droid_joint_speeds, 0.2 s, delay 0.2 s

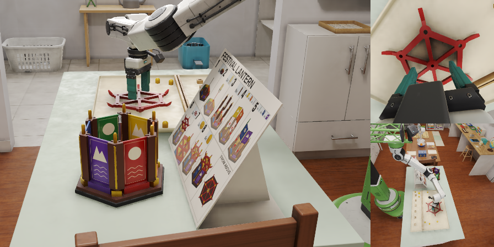R joints 6 54 81 68 -54 -84 -42, 688 -391 40, 0 0 -100, -52 -85 0, 83. Torso joints 512. Base. Camera 767 1096 557, -15 -91 -39, -99 15 2

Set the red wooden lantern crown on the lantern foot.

[-0.01, 0.00, 0.08, -0.02, -0.02, 0.10, -0.02, 0.12, 0.001, 0.000, 0.000, 0.00]
